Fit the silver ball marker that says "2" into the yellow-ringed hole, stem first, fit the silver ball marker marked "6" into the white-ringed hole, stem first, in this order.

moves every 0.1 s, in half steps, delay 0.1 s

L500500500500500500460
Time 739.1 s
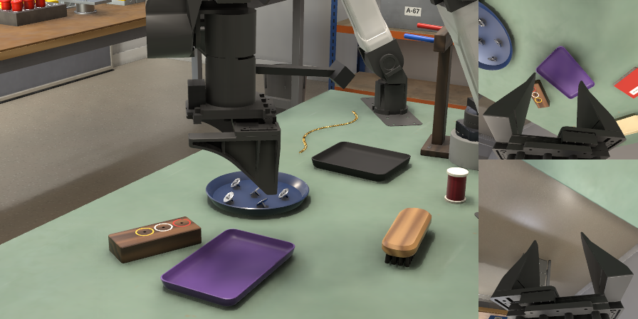C520 R490584620502600499511499401075 L508586474501600501512501401075

L497504523502498497460
L493510563503496492460
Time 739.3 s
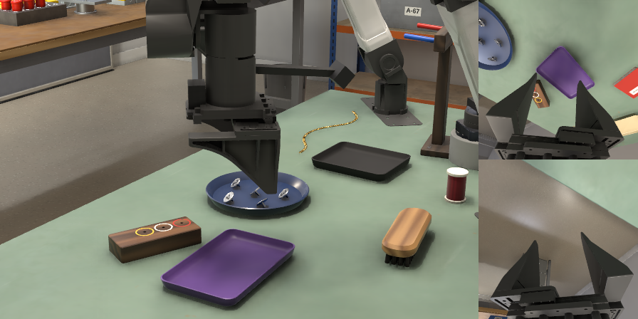C520 R490584620502600499511499401075 L508586474501600501512501401060

L487518607504494488480
L478524651504496485500
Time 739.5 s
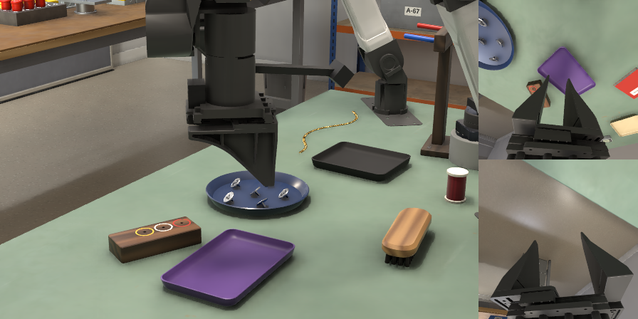C520 R490584620502600499511499401075 L507586477502600502512501401029

L474532673502498484500
L476536677501498486500
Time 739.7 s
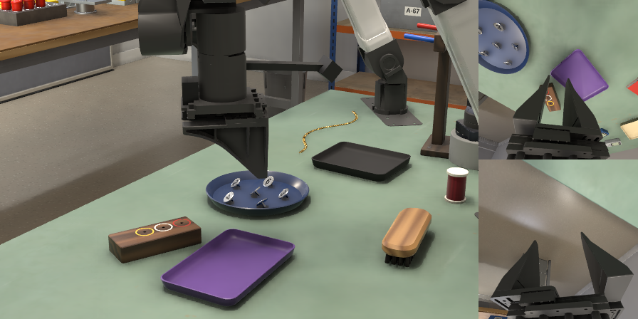C520 R490584620502600499511499401075 L505587488504600502510501401029

L478542664500498487500
L480548645499500489500
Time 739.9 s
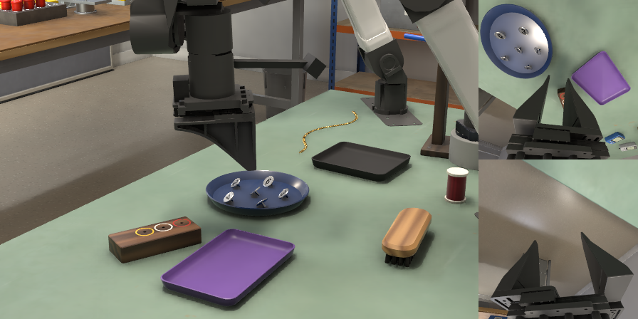C520 R490584620502600499511499401075 L503590501507600502507501400029

L484550612499500492500
L485548574499500494500
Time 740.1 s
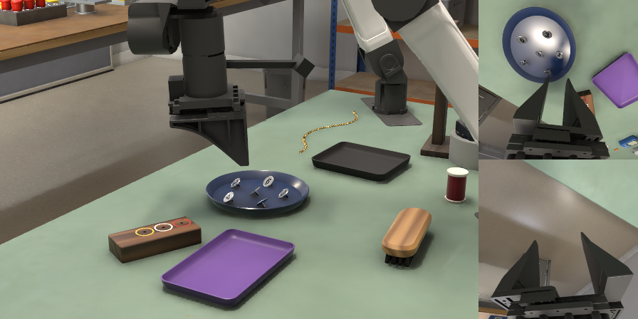C520 R490584620502600499511499401075 L501593512508600502505501400029

L488538541500498497500
hold
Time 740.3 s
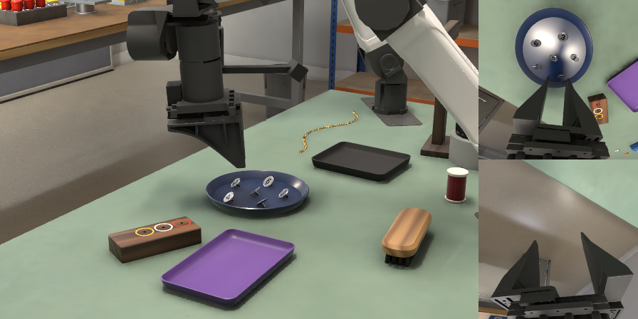C520 R490584620502600499511499401075 L500597518510600501504501400029

L488514509502496501500
hold
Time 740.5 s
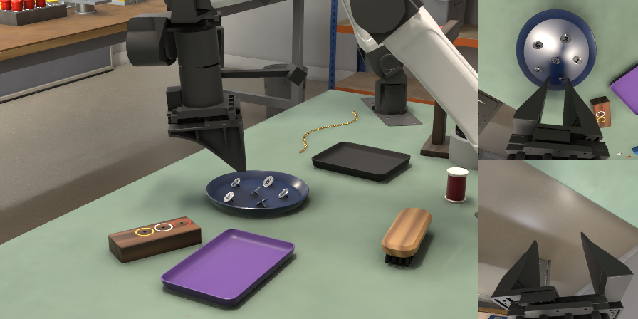C520 R490584620502600499511499401075 L500598519510599501504500400029

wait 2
L496512522501492496500
L500518538502486491500
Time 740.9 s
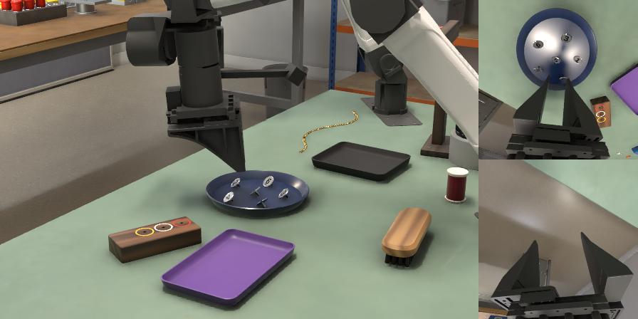C520 R490584620502600499511499401075 L500598519510600501505500400029

L495528555503482490500
L498538564504482488500
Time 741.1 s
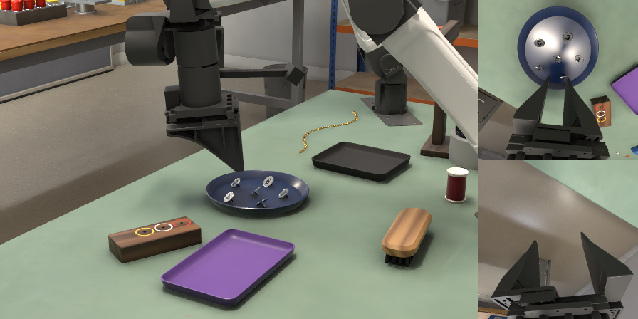C520 R490584620502600499511499401075 L499598520509600501506501400029

L499542560504486488500
L499540543
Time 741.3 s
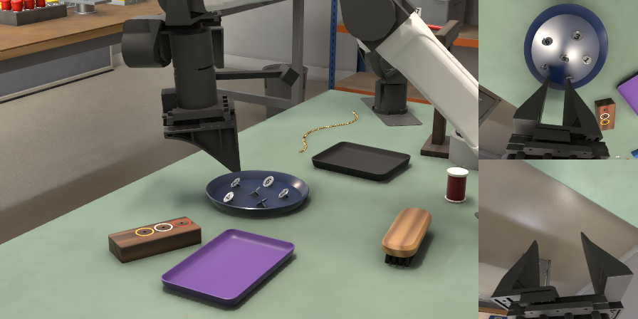C520 R490584620502600499511499401075 L498600524511599502509501400029

L498536519505494491500
L497532498503498492500
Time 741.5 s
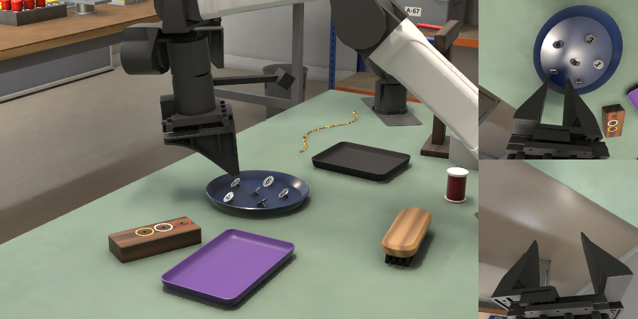C520 R490584620502600499511499401075 L498603527513599503511502401029

L495526493
L497522495504500495500
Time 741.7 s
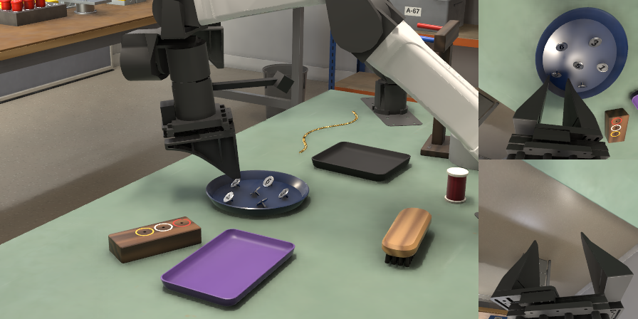C520 R490584620502600499511499401075 L498604528514599504512502401029

hold
hold
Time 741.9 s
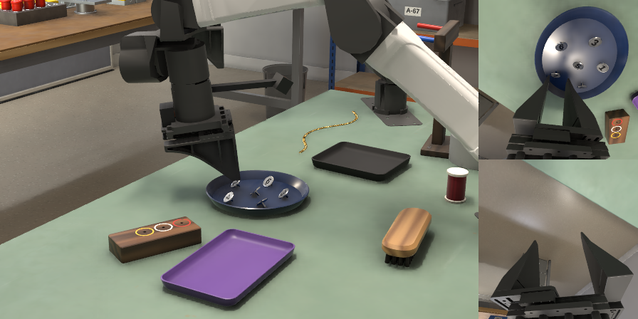C520 R490584620502600499511499401075 L498604527514599504513502401029

L498526506505498497500
L499534512507494495500
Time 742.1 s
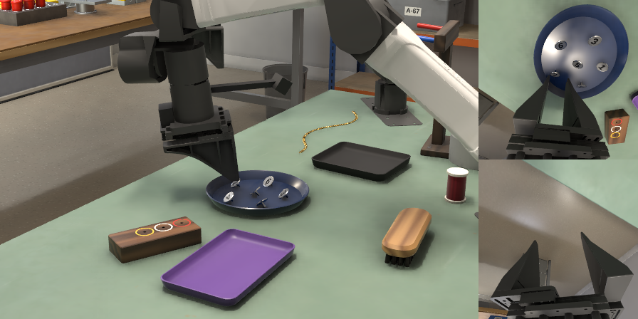C520 R490584620502600499511499401075 L498604527514599505513503401029

L500540513
L504542508505494494500
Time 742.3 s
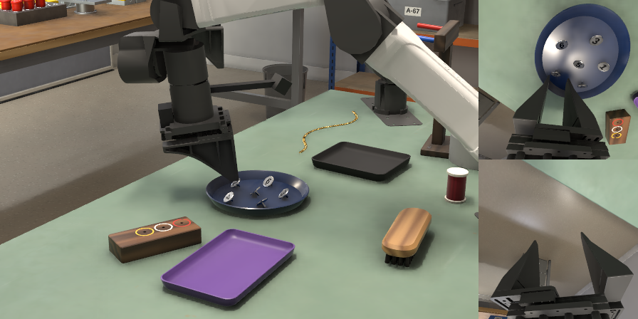C520 R490584620502600499511499401075 L497605528514599506513504401029

L506538505
L506532502
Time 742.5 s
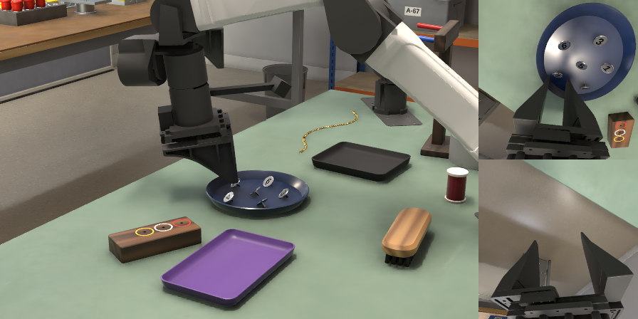C520 R490584620502600499511499401075 L497606528514599507514505401029

L504526501502496494500
L502520501501496496500
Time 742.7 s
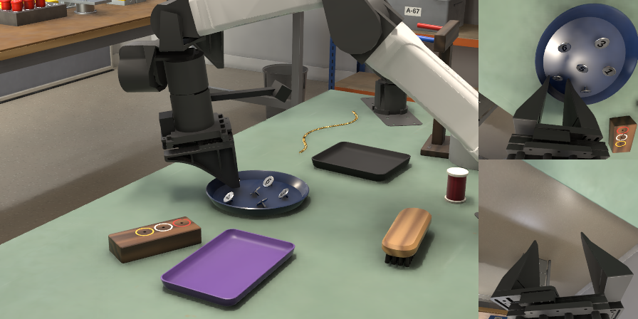C520 R490584620502600499511499401075 L498608528515599507514505401029

hold
hold
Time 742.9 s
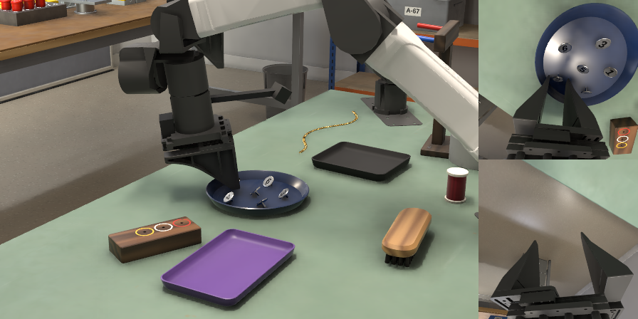C520 R490584620502600499511499401075 L498608528515599507514505401029

L503516500499496494471
hold
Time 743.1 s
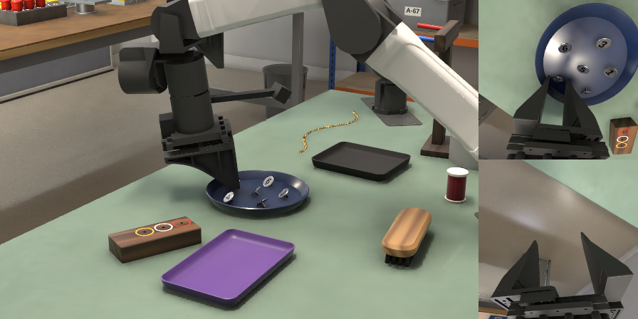C520 R490584620502600499511499401075 L498608528515599507514505401027

hold
hold
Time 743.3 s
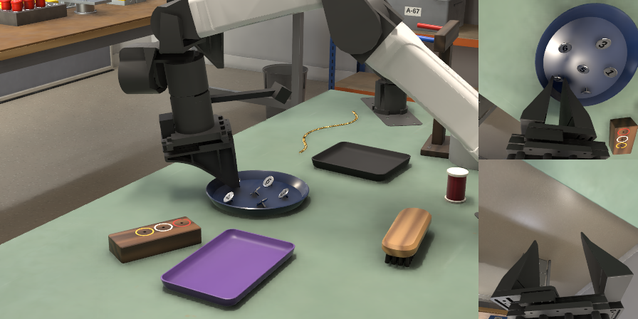C520 R490584620502600499511499401075 L498608528515599507515505401018

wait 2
L504500498499494494500
L502482494497486495500
L490450474493468502500
L468420447492446514500
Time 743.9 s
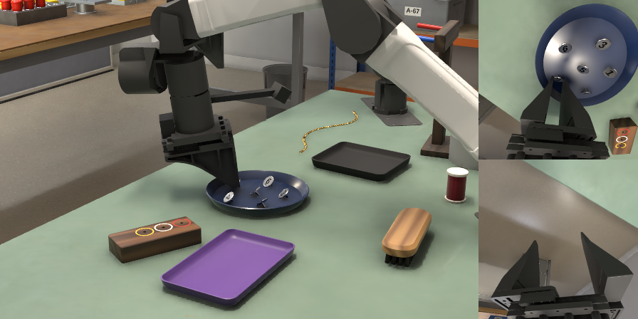C520 R490584620502600499511499401075 L498608528515599507515505401018

L434412405490420525500
L403406368490398535500
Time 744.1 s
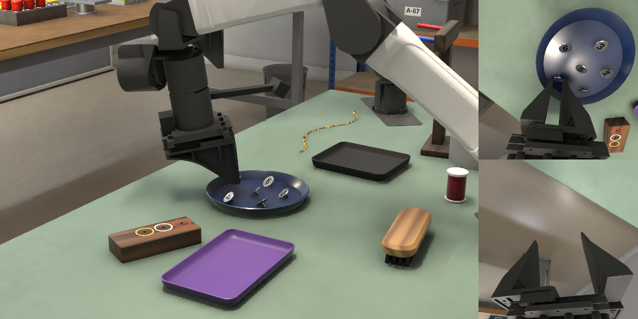C520 R490584620502600499511499401075 L498606527515599507523503403018

L388418341489384540500
L387444327492380537500
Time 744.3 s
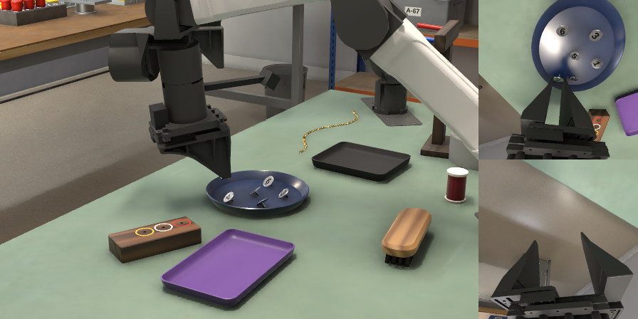C520 R490584620502600499511499401075 L492600519508599507541504409018

L393474329492380532500
L398492341497384530500
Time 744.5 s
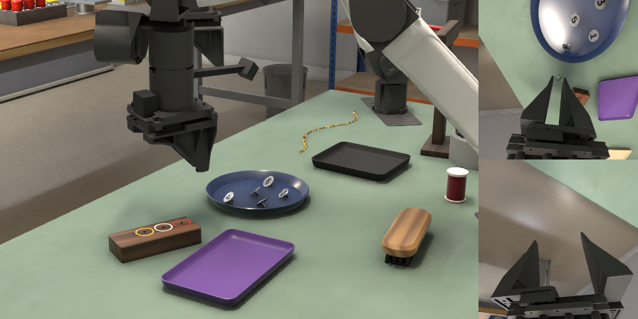C520 R490584620502600499511499401075 L484594506496600506565507424018

L408500359498394529500
L420502381498406529500
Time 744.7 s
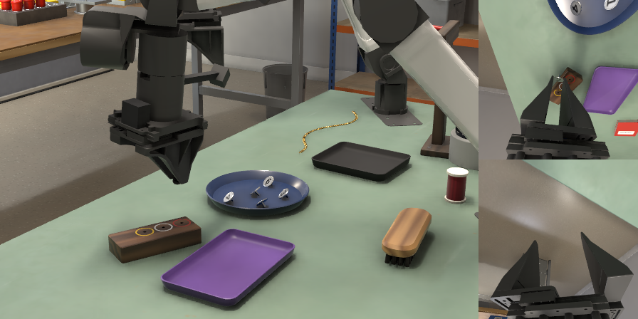C520 R490584620502600499511499401075 L477595493490599503582510444018

L446502417497428523500
L471506452496450515500
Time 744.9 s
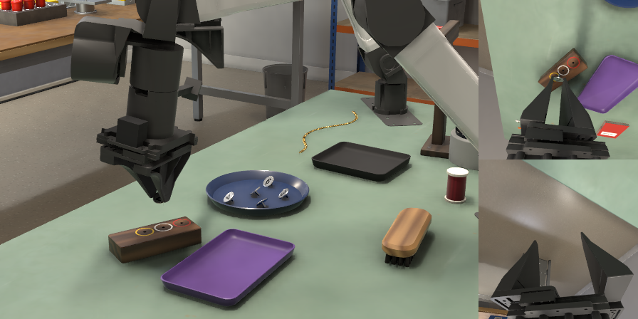C520 R490584620502600499511499401075 L472596483485599499593513465018

L491514488496474502500
L500518510495492493500
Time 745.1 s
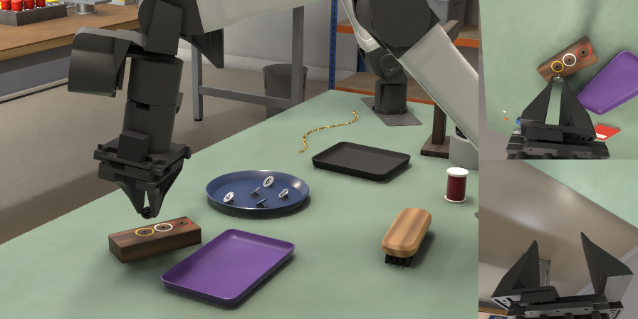C520 R490584620502600499511499401075 L470599478484599496597515479018

L499514514496498492500
L502514514496502492500
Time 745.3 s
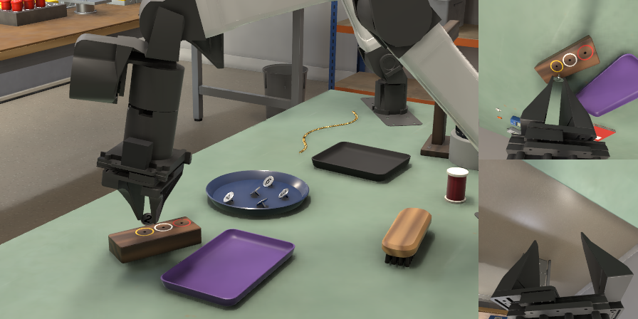C520 R490584620502600499511499401075 L470600478484599495597514483018

L501516508
hold
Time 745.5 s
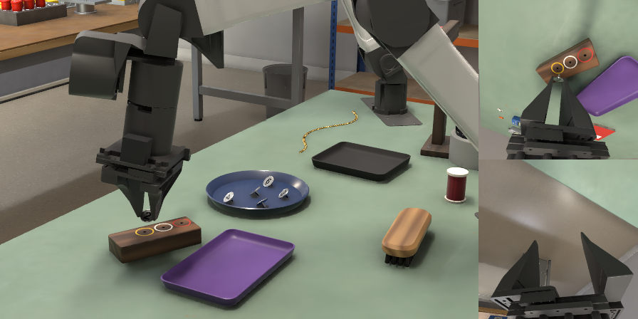C520 R490584620502600499511499401075 L470600479485599494597514481018

L504518498
L501524498495498491500
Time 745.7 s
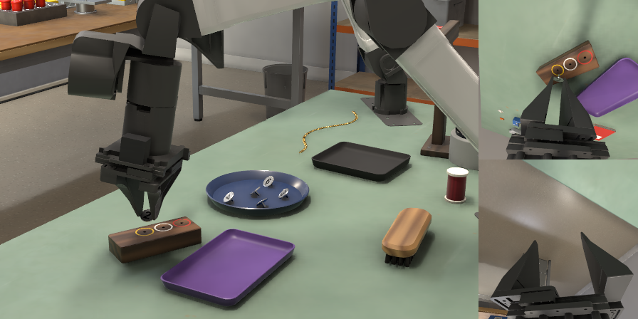C520 R490584620502600499511499401075 L470600480486599494597513481018

L500532497490498487500
L496538499490498484500
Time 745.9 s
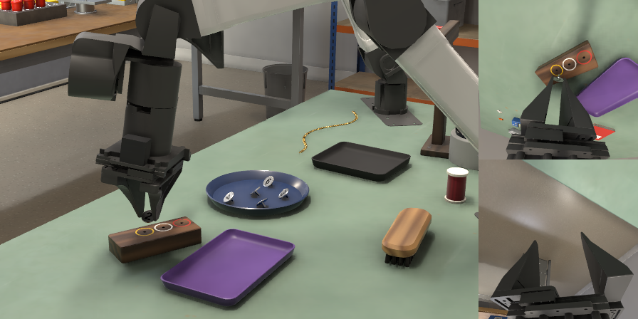C520 R490584620502600499511499401075 L470600480486599494597512481018

L496540502
L502540504493500487500
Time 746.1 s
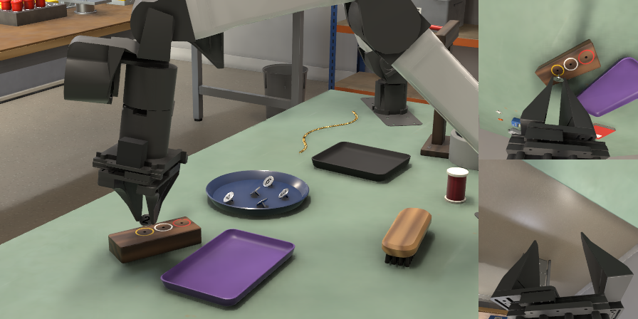C520 R490584620502600499511499401075 L469602479488599492598510481018

L506536502494498488500
L506528499
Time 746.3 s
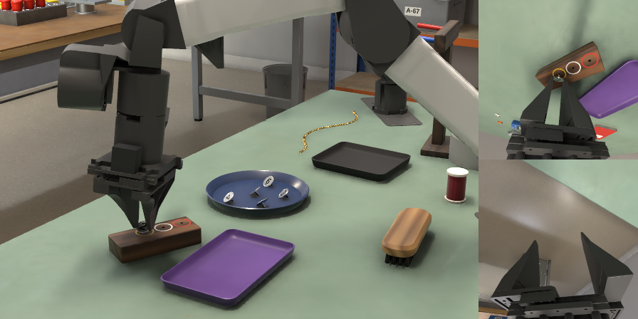C520 R490584620502600499511499401075 L469604480490599491598508481018

L506526499
L506526499496498492500
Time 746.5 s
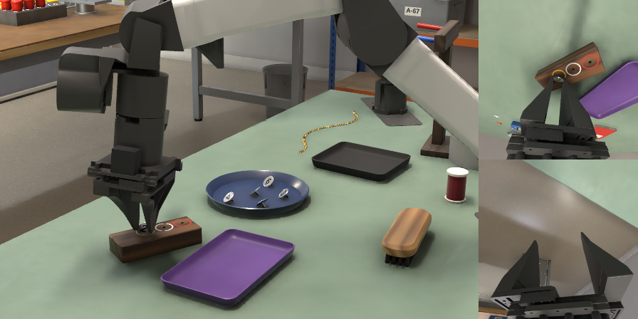C520 R490584620502600499511499401075 L469605480491599490598507481018

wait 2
L498510483477496500500
L493496469459492506500
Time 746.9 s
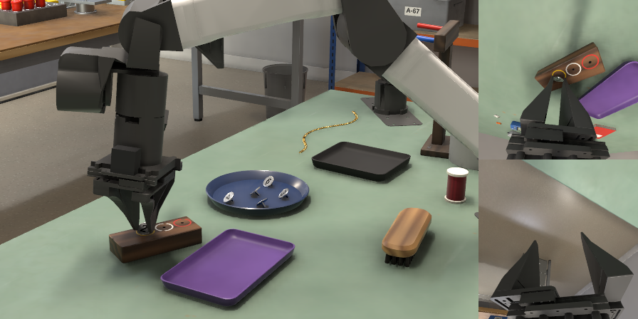C520 R490584620502600499511499401075 L469605480491599490598507481018

L493492469444490510500
L494492472433490511500
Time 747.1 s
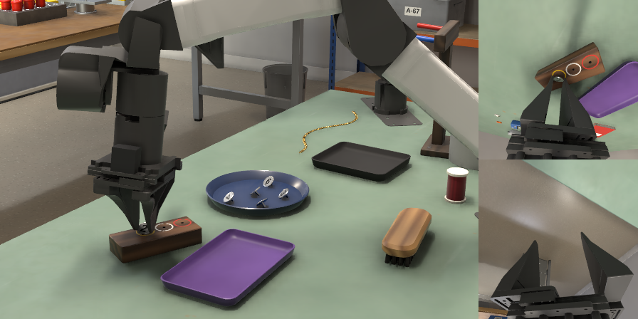C520 R490584620502600499511499401075 L469604480491599487598506481018

L494492478433490511500
L497496485439492510500
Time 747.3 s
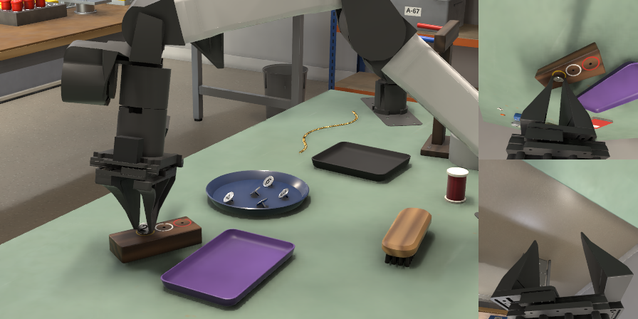C520 R490584620502600499511499401075 L469604480490596475598505481018

L502516494451494505500
L507536501466496498500
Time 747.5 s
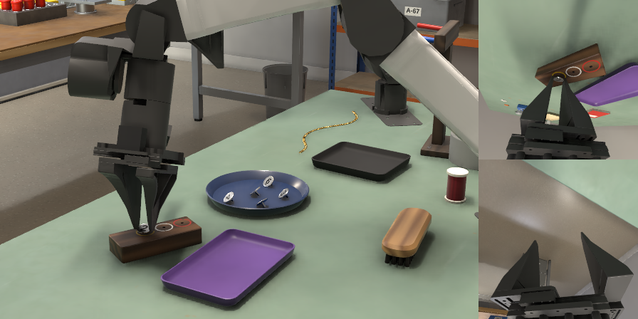C520 R490584620502600499511499401075 L469604480489592461598504480018

L509542502
L509542502489498494500
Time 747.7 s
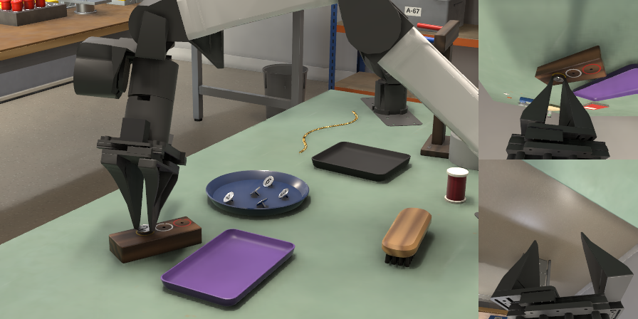C520 R490584620502600499511499401075 L469604480488587452598503480018

hold
hold
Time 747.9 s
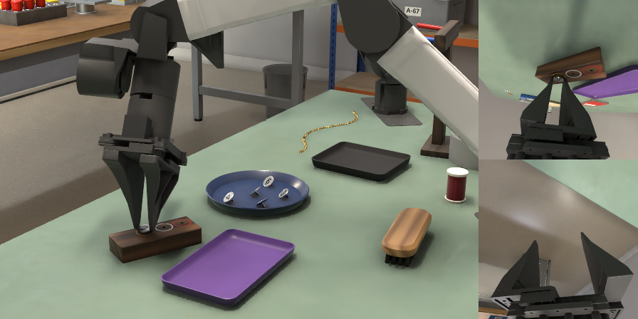C520 R490584620502600499511499401075 L469605480487585448598502480018

L509540502501498493510
L509540502501498493509
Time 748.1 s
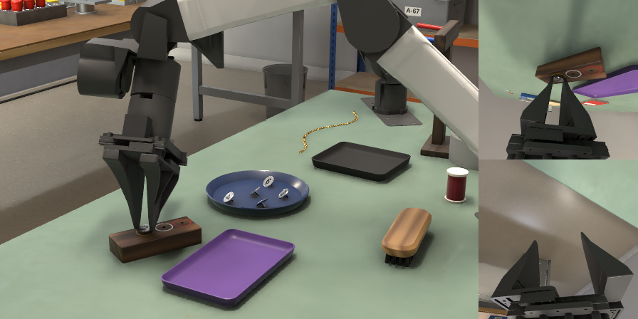C520 R490584620502600499511499401075 L469605480487584448598502480018

hold
hold
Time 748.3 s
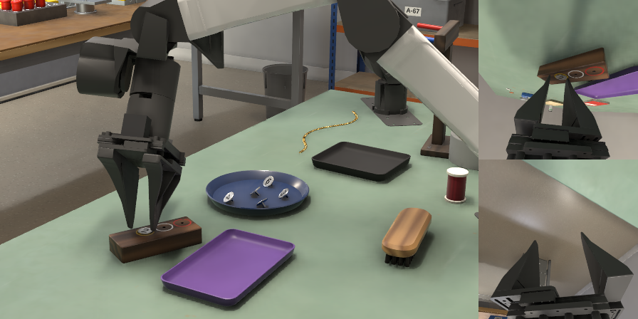C520 R490584620502600499511499401075 L468604480486584448598504480027

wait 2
L518520506504500488503
L526496515508506483500
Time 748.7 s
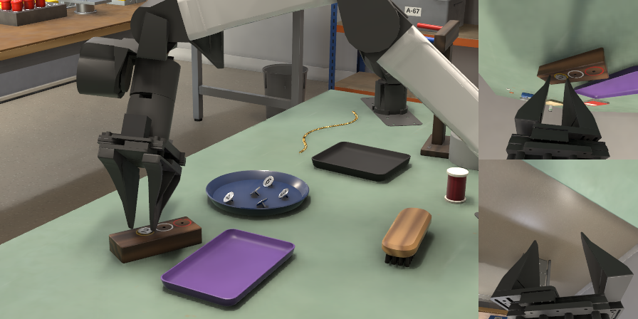C520 R490584620502600499511499401075 L468604480486584448598504480027

L545464540523520474500
L567432573538538468500
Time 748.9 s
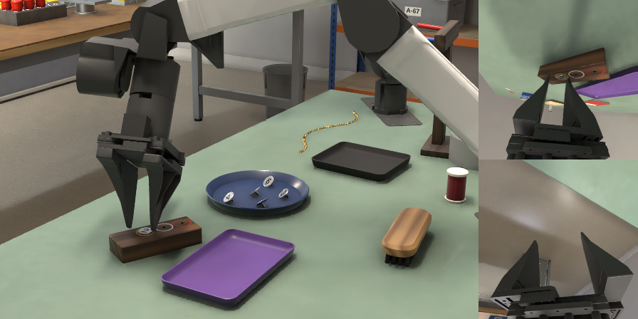C520 R490584620502600499511499401075 L468604480486584448598504480030

L592430613552550462500
L622438646563560455500
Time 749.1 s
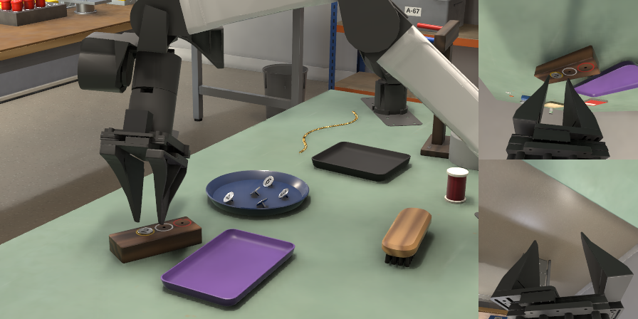C520 R490584620502600499511499401075 L471602482489587453597499476030

L637448671569562455500
L646464683570564456500
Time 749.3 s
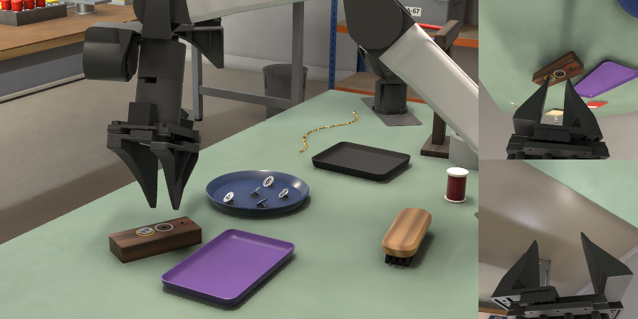C520 R490584620502600499511499401075 L476599490493593464594494465030

L641486680569560458500
L630506671568556462500
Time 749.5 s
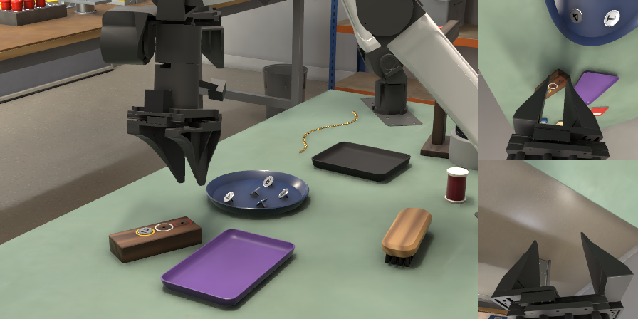C520 R490584620502600499511499401075 L486596502498598479586491451030

L618530651562550463500
L602548629557544463500
